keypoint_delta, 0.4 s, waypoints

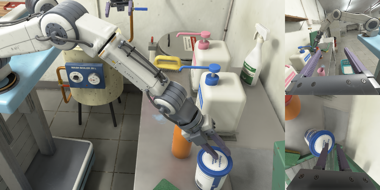R 221 594 444, 63 77 -10, 76 -64 -13, 26. L -97 416 996, 1 7 -100, -100 7 -1, 80. Camera 744, 0 65 76, 100 0 0

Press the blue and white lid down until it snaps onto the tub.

R497488500470525506531474496 L500500500
